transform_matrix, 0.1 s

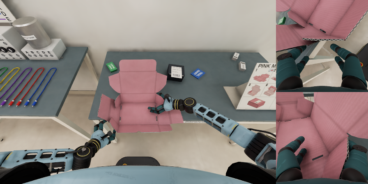R 477 -101 831, 34 82 -46, 93 -37 3, 90, tips 19 -52 131, 19 54 131, -19 51 131, -19 -52 131. L 308 168 828, 70 -20 -68, -65 -58 -50, 60, tips 20 29 132, 19 -48 131, -19 -44 131, -19 44 131. Base. Head 0 55. Camera 121 0 1462, 57 0 -82, 0 -100 0
right matrix: 0.141 0.930 0.339 0.477 0.442 -0.366 0.819 -0.101 0.886 0.034 -0.463 0.831; gripper: 0.090; thumb: 0.019 -0.052 0.131; index: 0.019 0.054 0.131; middle: -0.019 0.051 0.131; ring: -0.019 -0.052 0.131
left matrix: 0.295 -0.645 0.704 0.308 -0.793 -0.577 -0.196 0.168 0.533 -0.501 -0.682 0.828; gripper: 0.060; thumb: 0.020 0.029 0.132; index: 0.019 -0.048 0.131; middle: -0.019 -0.044 0.131; ring: -0.019 0.044 0.131
base: 0.000 0.000 0.000
head: 0.001 0.960

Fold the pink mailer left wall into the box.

right matrix: 0.099 0.935 0.341 0.472 0.475 -0.345 0.810 -0.099 0.875 0.081 -0.478 0.820; gripper: 0.070; thumb: 0.019 -0.041 0.131; index: 0.019 0.053 0.131; middle: -0.019 0.040 0.131; ring: -0.019 -0.039 0.131
left matrix: 0.379 -0.613 0.693 0.312 -0.778 -0.617 -0.119 0.159 0.501 -0.494 -0.711 0.829; gripper: 0.057; thumb: 0.020 0.029 0.131; index: 0.019 -0.045 0.131
head: 0.003 0.959
